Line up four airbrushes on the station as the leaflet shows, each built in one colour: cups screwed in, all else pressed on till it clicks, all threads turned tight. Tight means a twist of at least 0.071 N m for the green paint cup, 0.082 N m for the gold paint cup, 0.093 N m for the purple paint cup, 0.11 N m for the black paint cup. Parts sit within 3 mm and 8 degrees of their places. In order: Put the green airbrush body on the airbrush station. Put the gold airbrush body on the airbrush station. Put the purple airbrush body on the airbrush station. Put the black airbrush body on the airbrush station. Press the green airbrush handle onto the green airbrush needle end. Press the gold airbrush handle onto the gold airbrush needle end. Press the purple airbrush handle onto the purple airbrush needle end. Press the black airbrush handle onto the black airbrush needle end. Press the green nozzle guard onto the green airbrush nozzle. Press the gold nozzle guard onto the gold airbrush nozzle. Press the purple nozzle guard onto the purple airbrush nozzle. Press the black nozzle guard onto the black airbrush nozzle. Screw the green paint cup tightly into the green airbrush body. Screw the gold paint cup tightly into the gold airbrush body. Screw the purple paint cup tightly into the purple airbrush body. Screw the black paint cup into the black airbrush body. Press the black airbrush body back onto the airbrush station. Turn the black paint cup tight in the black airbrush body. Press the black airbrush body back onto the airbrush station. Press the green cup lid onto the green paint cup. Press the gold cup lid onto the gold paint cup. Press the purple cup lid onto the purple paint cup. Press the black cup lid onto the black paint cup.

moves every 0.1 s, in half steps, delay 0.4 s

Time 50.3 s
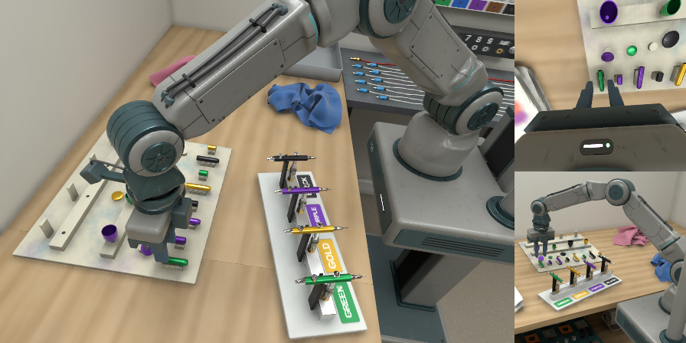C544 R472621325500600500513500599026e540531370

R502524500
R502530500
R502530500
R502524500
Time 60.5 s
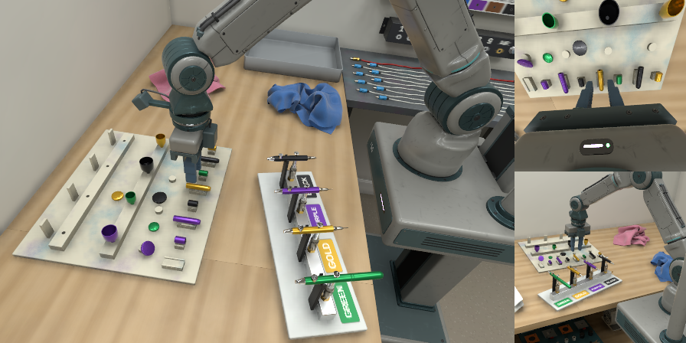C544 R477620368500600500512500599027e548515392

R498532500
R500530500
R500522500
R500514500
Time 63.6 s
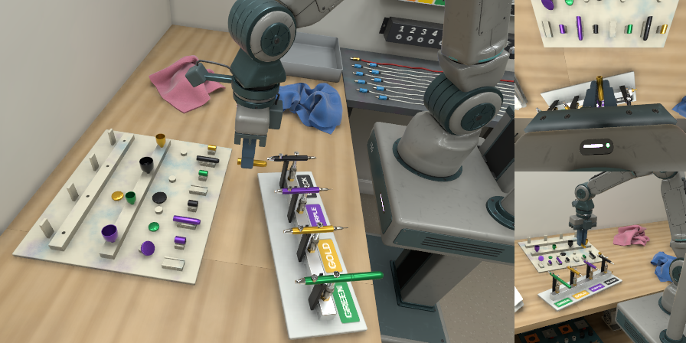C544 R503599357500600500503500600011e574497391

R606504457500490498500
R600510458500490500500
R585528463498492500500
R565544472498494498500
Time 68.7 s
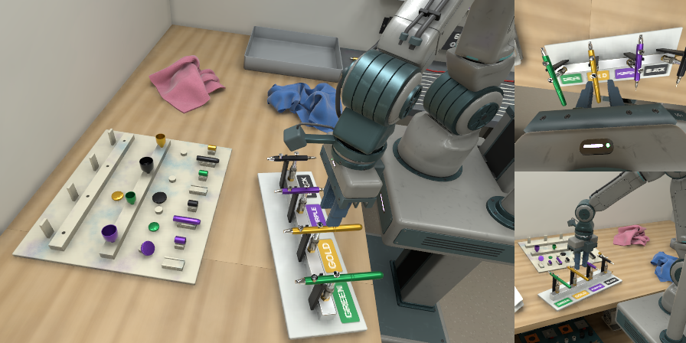C544 R536604335499600500490500599027e587493386

R391506521500512500500
R396516517500510500500
R402534516500510502500
R408550515500510502500
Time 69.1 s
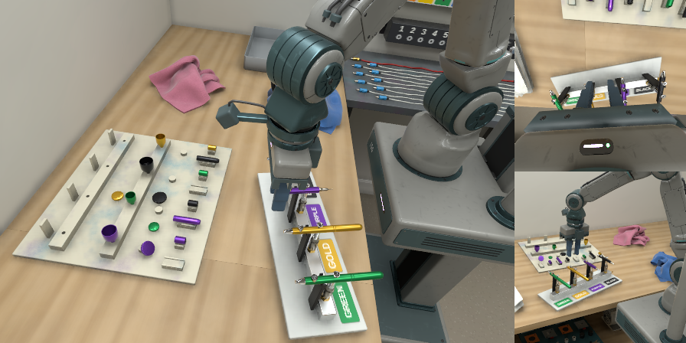C544 R513601339500600500498500600027e575498385

R417562515500510502500
R423566514500508500500
R437558512500506502500
R452544510500504502500
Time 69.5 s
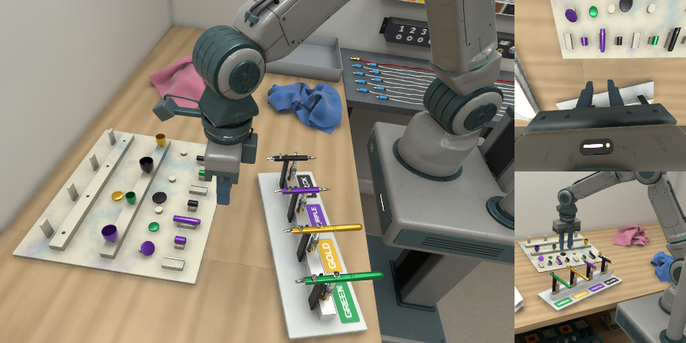C544 R492606343500600500506500600027e561506384

R473524506500504502500
R489510502
hold
hold
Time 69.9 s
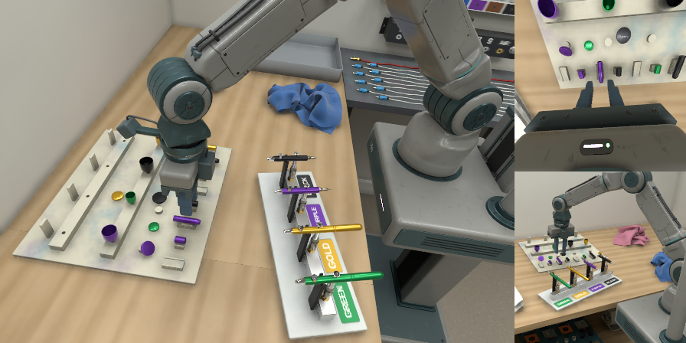C544 R477619346500600500511500599027e547518382

R500500500
R500506500
R500514500
R500526500
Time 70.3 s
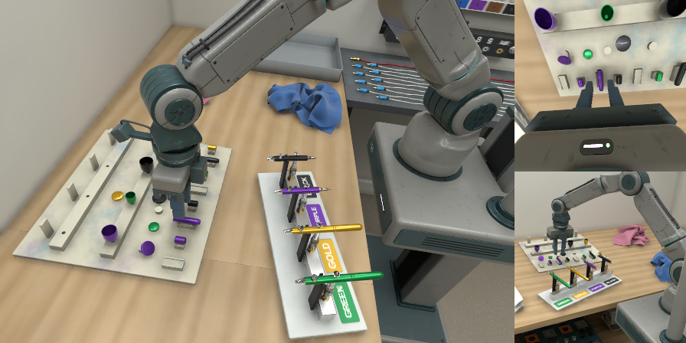C544 R475621347500600500512500599027e544521382

R500532500
R500530500
R502524500
R500516500
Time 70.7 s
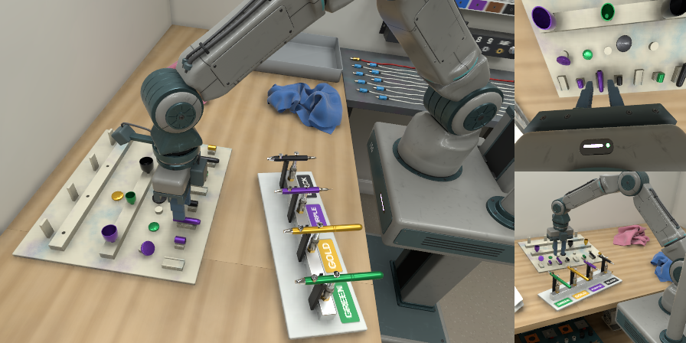C544 R475623347500600500512500599027e544522381

R500510500
hold
hold
R500500500500498500473
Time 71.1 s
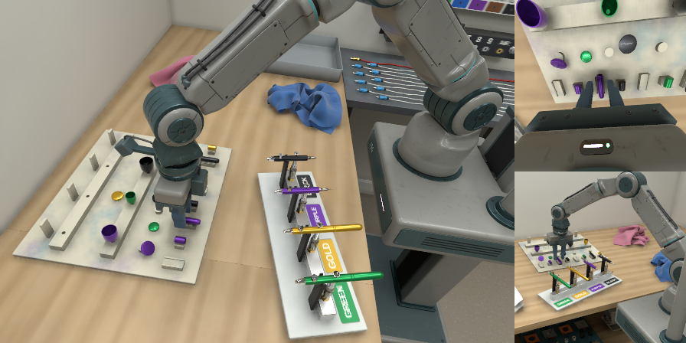C544 R475629347500600500512500599027e542524381

hold
hold
hold
hold
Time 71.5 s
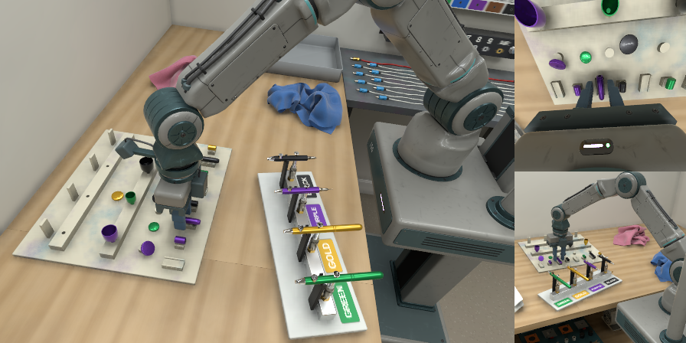C544 R475629347500600500512500599027e542525381

hold
R502494502
R502486502
R502468500
R502448498
R504424501
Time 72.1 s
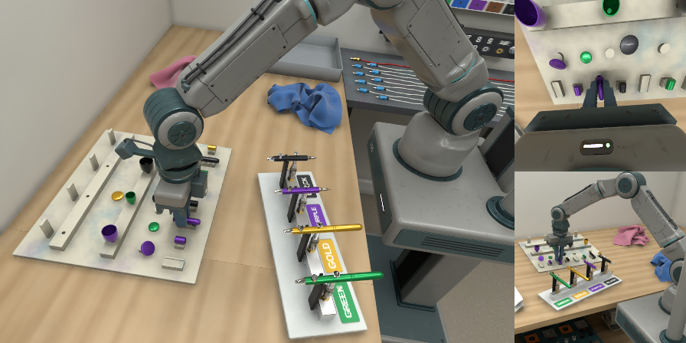C544 R475629347500600500512500599011e541525381

R510410502
R518404503500498500500
R530410503
R552432506500496498500
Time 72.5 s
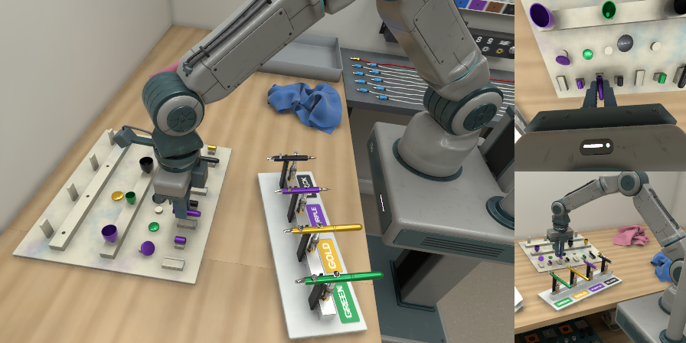C544 R475622347500600500512500599011e544522381

R571456510500492498500
R591478513500490500500
R605490515500490500500
R611498516500490500500
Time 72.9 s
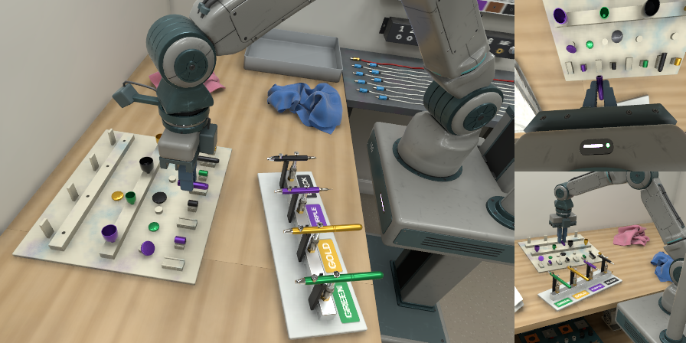C544 R480603347499600500511501599011e552513384

R611500516500490498500
R609500516500490498500
R609498516500488500500
R611498516500488500500
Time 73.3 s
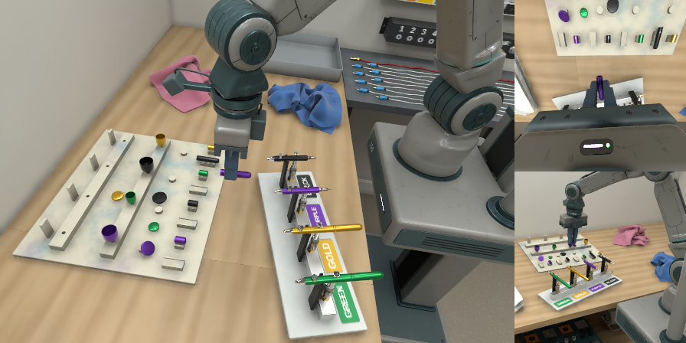C544 R497599349499600500504501600011e567502387

R611500516500490498500
R607504516500490498500
R599512512500490498500
R583528512500492500500
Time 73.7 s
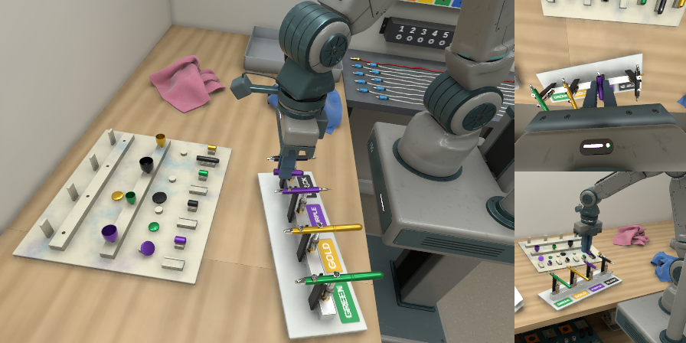C544 R522599352499600499496501600011e584494391

R563544508500494500500
R540548505
R522542504500498498500
R508524501
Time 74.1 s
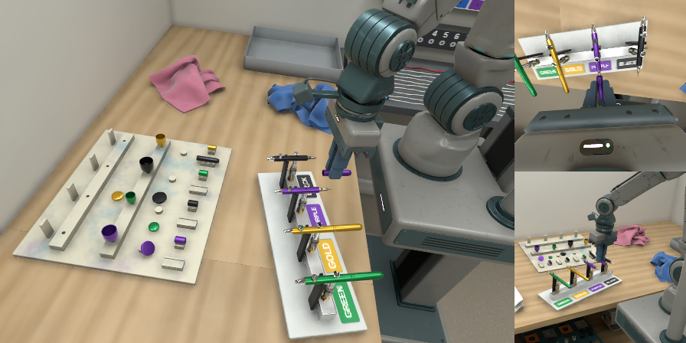C544 R544600355499600499488500599011e602490394

R502508500
hold
hold
R496502499
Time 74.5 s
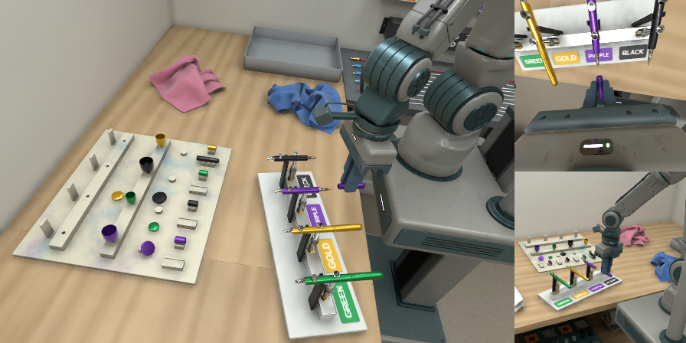C544 R552610356500600500486500599011e603489393

R494502499
R488502498
R484500497
R480500497
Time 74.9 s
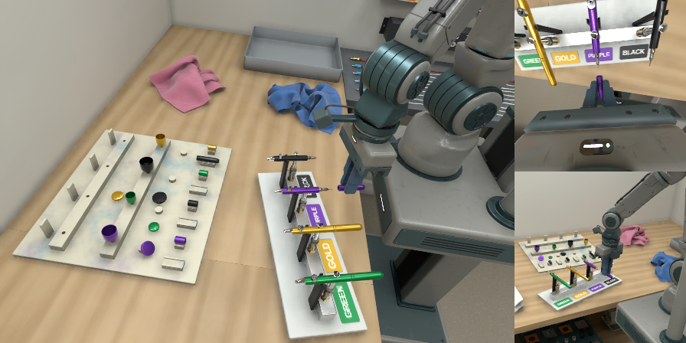C544 R552610356500600500486500599011e602489393

R476500496
R476500498
R478500498
R482500497
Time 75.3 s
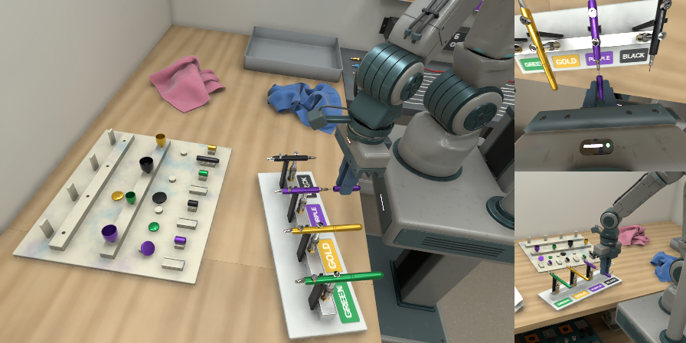C544 R549610355500600500486500599011e600490393

R484500497
R486500498
R488500498
hold
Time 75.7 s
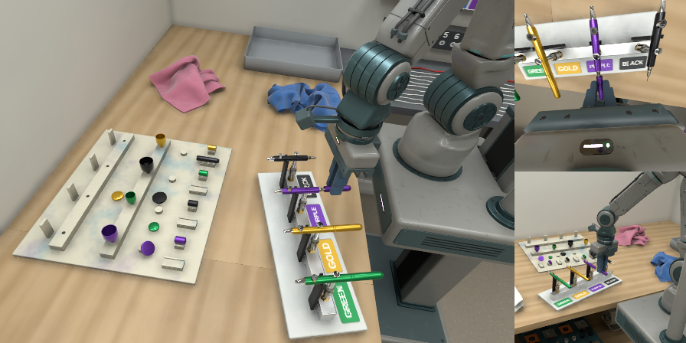C544 R544610355500600500486500599011e596490392

R498500500
R502500500
R506500501
R506500501500500502500
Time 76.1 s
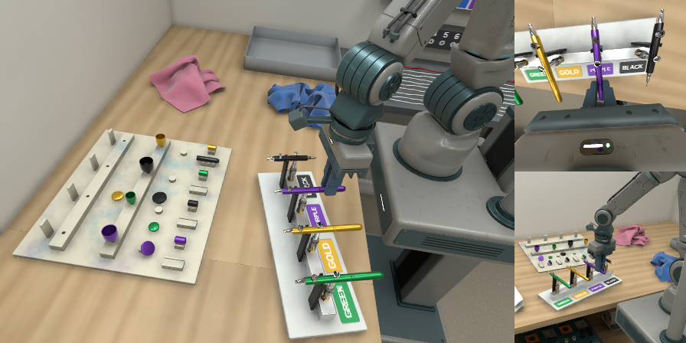C544 R542610354500600500486500599011e594491392

hold
R506500503
hold
R500500500500500500500
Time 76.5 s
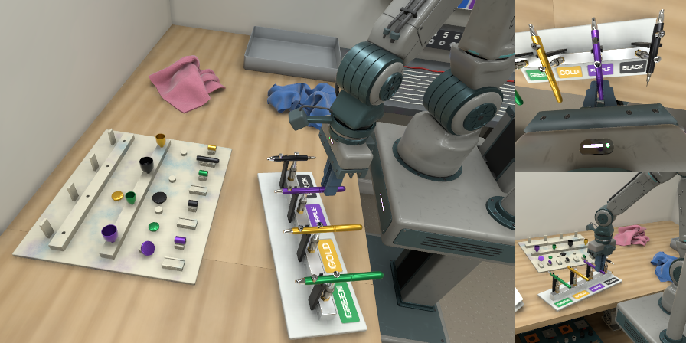C544 R542610354500600499486501599011e594491392

hold
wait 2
R502500500500500500513
hold
hold
